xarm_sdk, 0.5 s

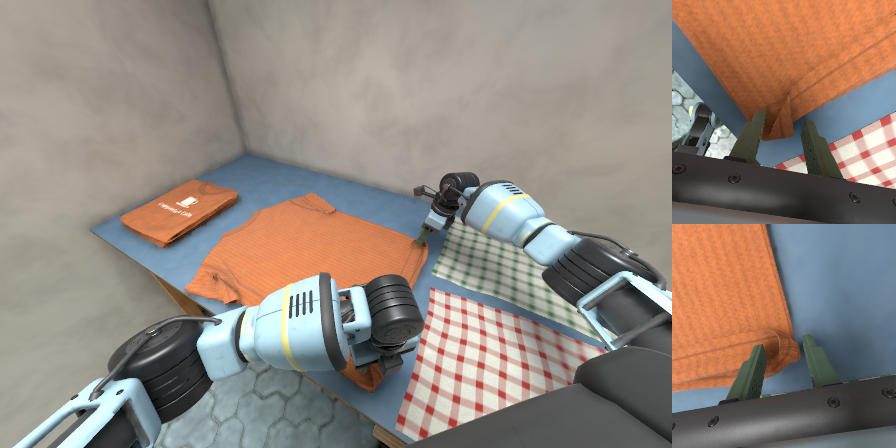R 633 -424 840, 15 16 -98, 68 -73 -1, 41. L 328 -138 842, 1 0 -100, 3 -100 0, 41. Base. Head -14 40. Camera 187 -21 1343, 74 -19 -64, -25 -97 0
right.set_servo_cartesian([632.8, -424.1, 840.0, -179.3, -12.5, 43.1])
right.set_gripper_position(317)
left.set_servo_cartesian([328.0, -137.7, 841.9, 180.0, -0.4, 1.9])
left.set_gripper_position(317)
base.move(0.0, 0.0, 0.0)
head.move(-14.3, 40.1)

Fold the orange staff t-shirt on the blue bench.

right.set_servo_cartesian([631.8, -425.5, 820.0, -179.7, -12.4, 43.1])
left.set_servo_cartesian([323.8, -137.7, 820.9, 179.9, -0.4, 1.9])
